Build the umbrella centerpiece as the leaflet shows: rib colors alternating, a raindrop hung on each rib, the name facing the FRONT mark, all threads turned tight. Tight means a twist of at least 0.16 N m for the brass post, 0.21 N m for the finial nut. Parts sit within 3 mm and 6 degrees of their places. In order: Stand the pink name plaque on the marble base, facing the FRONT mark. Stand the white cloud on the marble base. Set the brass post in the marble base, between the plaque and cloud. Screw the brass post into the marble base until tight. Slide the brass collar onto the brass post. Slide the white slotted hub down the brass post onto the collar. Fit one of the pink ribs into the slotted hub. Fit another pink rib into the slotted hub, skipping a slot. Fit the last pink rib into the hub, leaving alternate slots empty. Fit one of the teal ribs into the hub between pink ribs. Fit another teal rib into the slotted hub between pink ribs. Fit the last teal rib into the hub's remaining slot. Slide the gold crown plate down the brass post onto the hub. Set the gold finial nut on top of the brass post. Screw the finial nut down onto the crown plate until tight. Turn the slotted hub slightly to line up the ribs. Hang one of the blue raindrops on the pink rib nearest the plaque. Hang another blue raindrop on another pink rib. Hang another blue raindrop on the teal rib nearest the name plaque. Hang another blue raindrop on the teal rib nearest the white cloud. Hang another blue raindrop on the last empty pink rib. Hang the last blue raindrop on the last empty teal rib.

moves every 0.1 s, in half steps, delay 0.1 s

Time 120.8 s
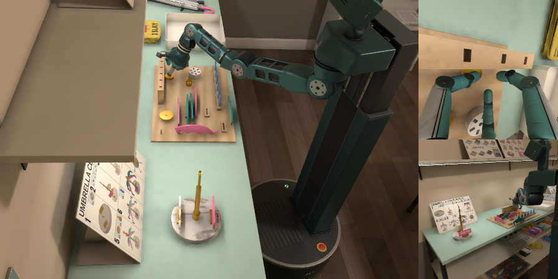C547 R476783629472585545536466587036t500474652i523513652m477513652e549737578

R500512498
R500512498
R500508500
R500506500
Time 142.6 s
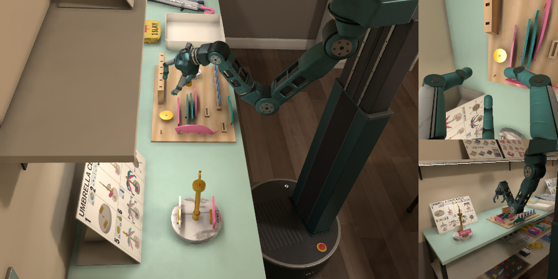C547 R482744555459591509579540453066t500458653i536521652m464521652e568742533

R525540622503522496500
R529542621501522496500
R534542620499524496500
R536542618499524496500
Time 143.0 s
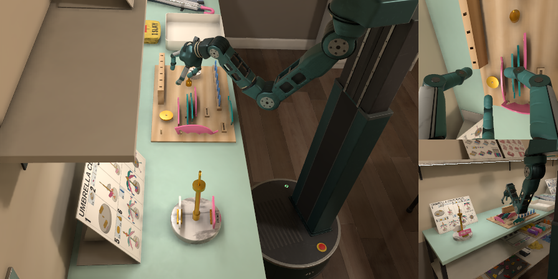C547 R487753580464592515572537441066t500458653i536521652m464521652e572743541

R540542617499522494500
R543546615497522491500
R543548613495522491500
R541550613494522489500
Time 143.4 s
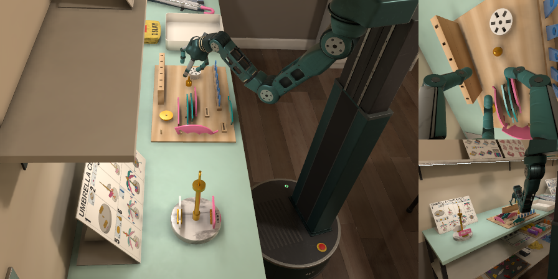C547 R496762604472594518563532430066t500458653i536521652m464521652e574742549

R535552610490520486500
R520548593485516479500
R503544576480510474500
R494534558480506474500
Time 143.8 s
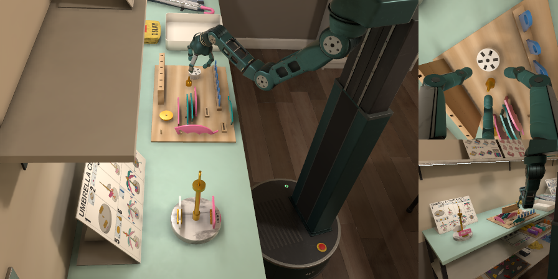C547 R502773625485598512557518420066t500458653i536521652m464521652e572736561

R494522533482504476500
R494508513487502483500
R496500501493500493500
hold
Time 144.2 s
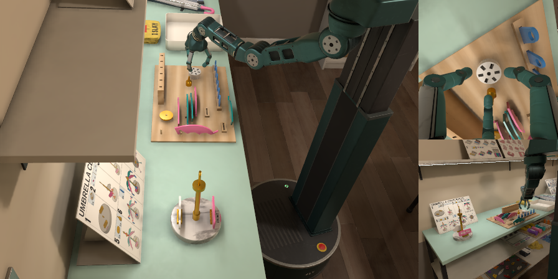C547 R501777631500600500556500417066t500458653i536521652m464521652e561720572

hold
hold
R500514500502500498500
R502528500
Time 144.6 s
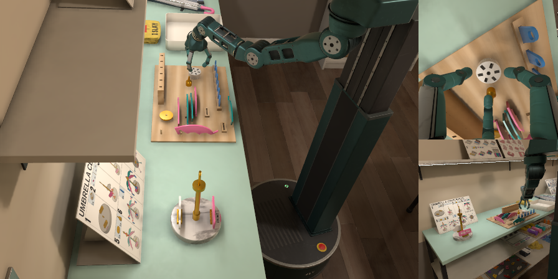C547 R501777631500600500556500417066t500458653i536521652m464521652e561719573

R502536498
R502534500
R500530500
R500526500
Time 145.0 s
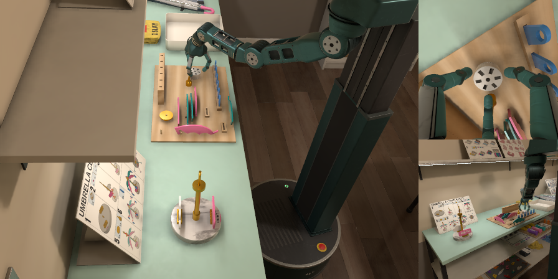C547 R502784631501600500556500417066t500458653i536521652m464521652e561719573

R500520500
R500516500
R500508500
hold
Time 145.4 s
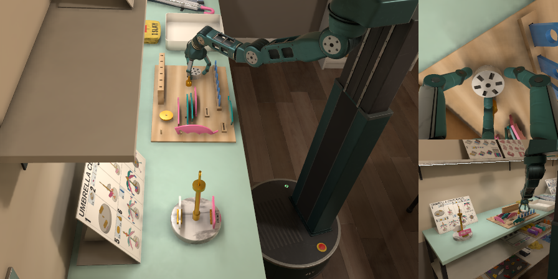C547 R502788631501600500556500417066t500458653i536521652m464521652e560718573

hold
Rt500503500i498499500m502499500
Rt500505500i496498500m504498500
Rt500505500
Rt500505500i496498500m504498500
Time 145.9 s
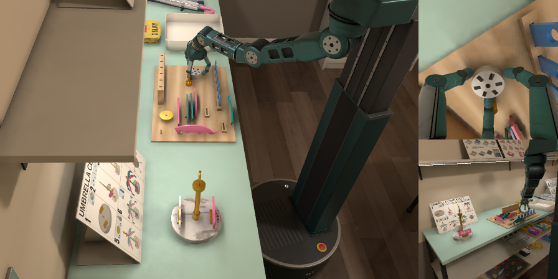C547 R502788631500600500556500417061t500462653i534520652m466520652e560718573

Rt500505500i496498500m504498500
Rt500502500i496498500
Rt500502500i498499500m502499500
Rt500507498i493496498m507496498
Rt500511497i488493496m513493496
Rt500512496i486492495m514492495
R500498500
R500488500
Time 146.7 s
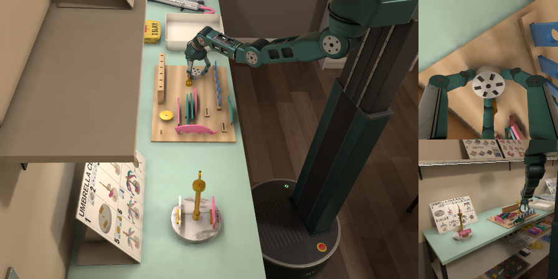C547 R502788631500600500556500417053t500466652i531518652m469518652e560718573

R500476500
R500458500
R500446500
R500448500
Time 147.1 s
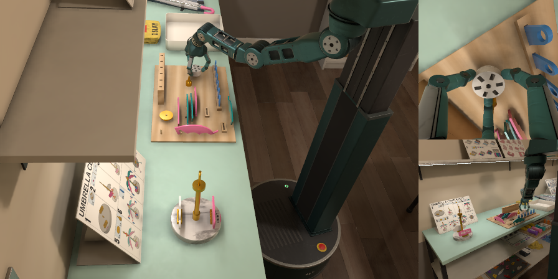C547 R502782631500600501556500417053t500466652i531518652m469518652e561719573

R500462498
R500480498
hold
hold
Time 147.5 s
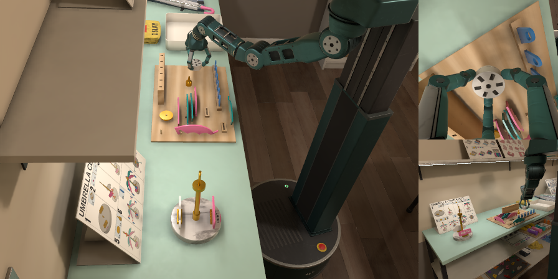C547 R502776631500600501556500417053t500466652i531518652m469518652e561720572

hold
R502496498507500507500
R503488492514500515500
R508474475520498522500
R507458459523496529500
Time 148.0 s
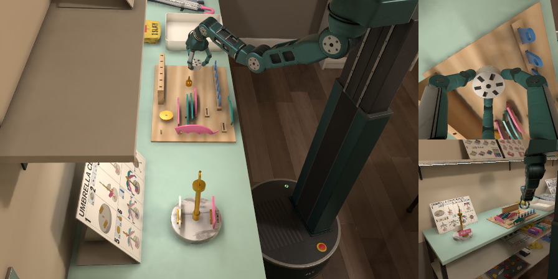C547 R502775630496600505556506417053t500466652i531518652m469518652e564725570

R506448444523494529500
R491436423520490526500
R476432404517488521500
R464434392511486518500
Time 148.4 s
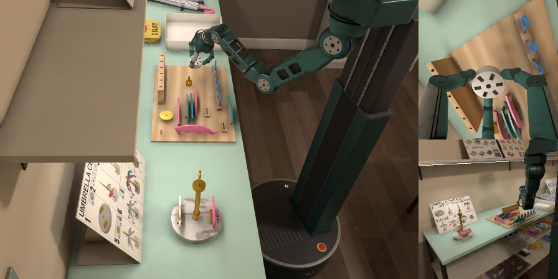C547 R502764620476595520556530423053t500466652i531518652m469518652e574739557

R459440389507484516500
R457444389504482511500
R459448387501482508500
R459448385499482508500
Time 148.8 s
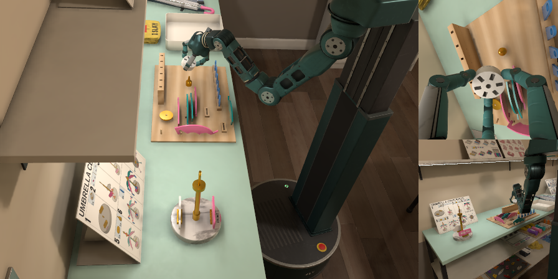C547 R494752598463590523560542432053t500466652i531518652m469518652e575743547

R464452384498482510500
R466454380499482508500
R471458379497482508500
R475456380495482505500
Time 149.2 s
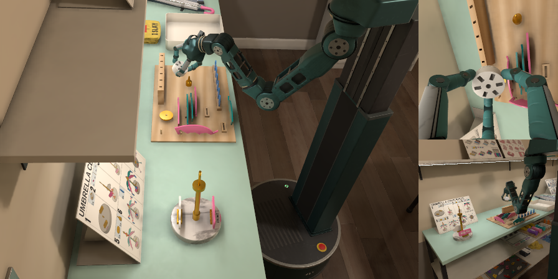C547 R486742574455588518565545439053t500466652i531518652m469518652e571743539

R481460379495482505500
R485460378495482505500
R489460376493482505500
R496460375491482505500
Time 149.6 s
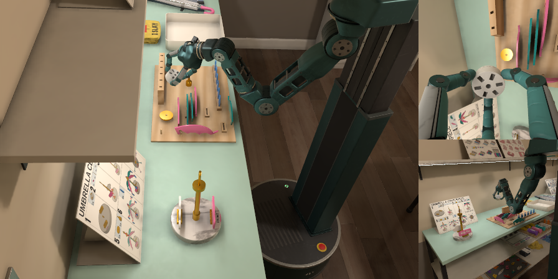C547 R482733549450586509570547447053t500466652i531518652m469518652e567741530

R500462376491482503500
R506462375491482503500
R512464376491482503500
R518464377492482501500
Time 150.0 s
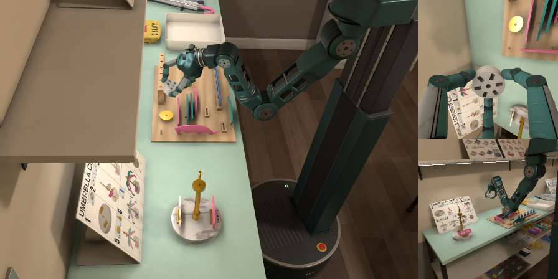C547 R481725523447585498575546453053t500466652i531518652m469518652e563738520

R522464378490484500500
R528464377490484498500
R534468378491482496500
R538470379491482496500
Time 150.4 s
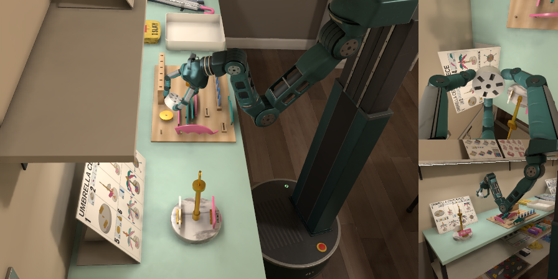C547 R486718497448584487580543459053t500466652i531518652m469518652e561735508

R541472381491484494500
R545474382491484492500
R547478382494484489500
R550484381497484485500
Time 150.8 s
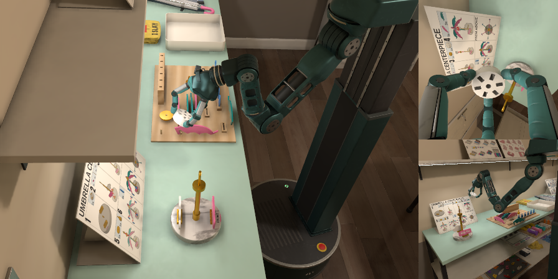C547 R494712472453585476586538467053t500466652i531518652m469518652e561730495

R550492381502484480500
R546504380511486472500
R534518386521488463500
R513530413531492461500
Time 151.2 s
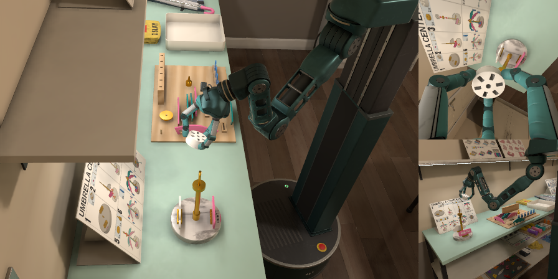C547 R505711448468591474594526477053t500466652i531518652m469518652e563721481

R496538440536496460500
R492538466532500467500
R492532486522500478500
R496520497512500488500
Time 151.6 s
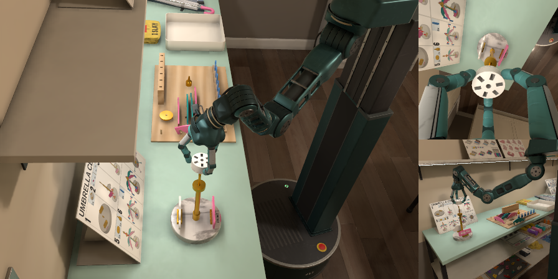C547 R507718434495600495598504483053t500466652i531518652m469518652e560706470

hold
R500500502
hold
hold
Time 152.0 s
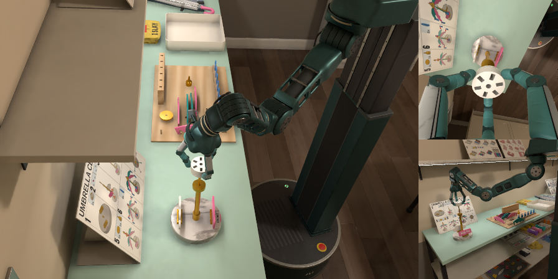C547 R507721434501600501599499483053t500466652i531518652m469518652e559703469

hold
hold
R498498500
hold
hold
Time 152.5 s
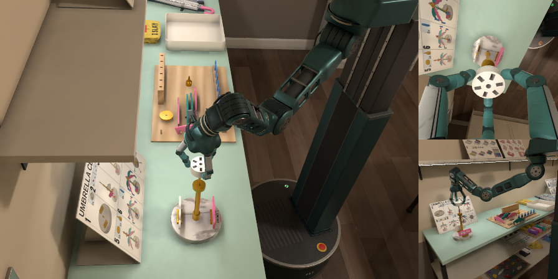C547 R506721434501600501599499483053t500466652i531518652m469518652e559703469

hold
R502504500500498502500
R502508498500496502500
R502510498
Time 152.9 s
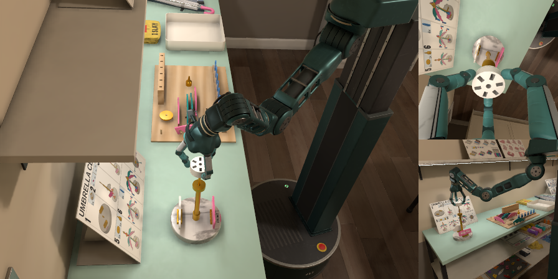C547 R506722434500600501599500484053t500466652i531518652m469518652e559703469

R500508498
R500510500
R500514500i486493496m514493496
R500522500i486493496m514493496
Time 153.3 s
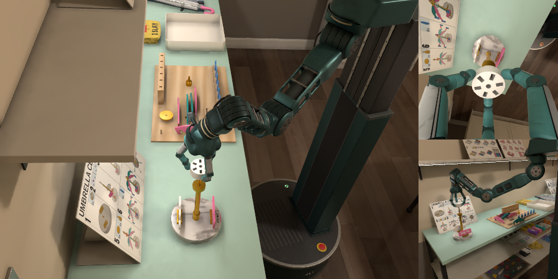C547 R506723434500600501599500485053t500466652i531518652m469518652e560705470

R500532500i486493496m514493496
R500540500i486493496m514493496
R500546500i486493496m514493496
R500546500i486493496m514493496
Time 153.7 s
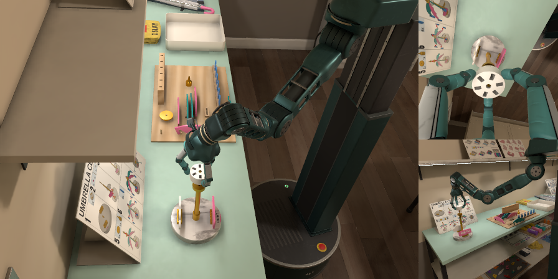C547 R506730434500600501599500485053t500466652i531518652m469518652e561708471

R500540500i486493496m514493496
R500530498i486493495m514493495
R500522498i486493495m514493495
Ri486493495m514493495
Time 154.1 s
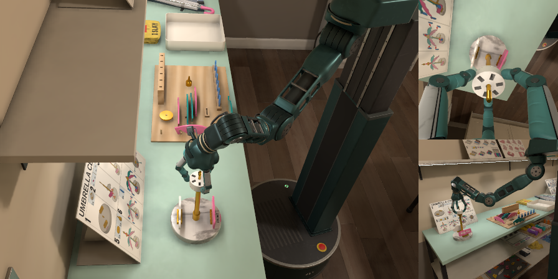C547 R506738434500600501599500485053t500466652i531518652m469518652e563713473

R500504500i486493496m514494496
Ri486494496m514494496
Ri486494496m514494496
Rt500508498i489495497m510495497
Rt500503499i496498499m504498499
Rt500499500i501500500m499500500
Rt500499500i501501500
Rt500498500i501501500m498501500
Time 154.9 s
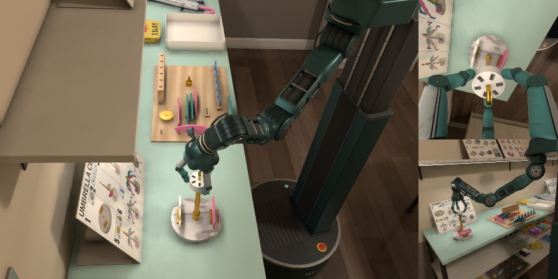C547 R506739434500600500599500485056t500464652i532518652m468518652e563713473

Rt500498500i502501500m498501500
Rt500495500i504502500m496502500
Ri504502500
hold
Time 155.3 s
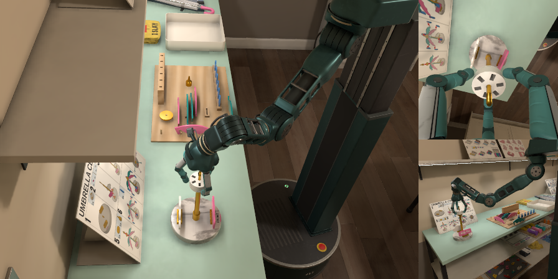C547 R506739434500600501599500485062t500461652i535520652m466520652e563714473

Ri501501500
R500496500
R500484500
R500466500
R500438500
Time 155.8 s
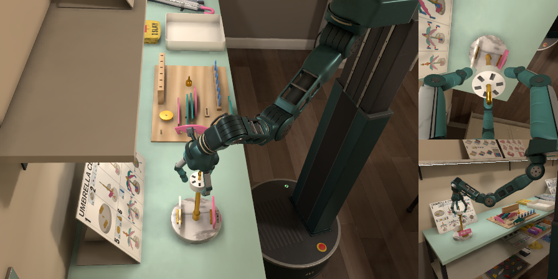C547 R506738434500600501599500485066t500459652i536521652m464521652e563713473

R500420500
R500424500
R500448500
R500476500
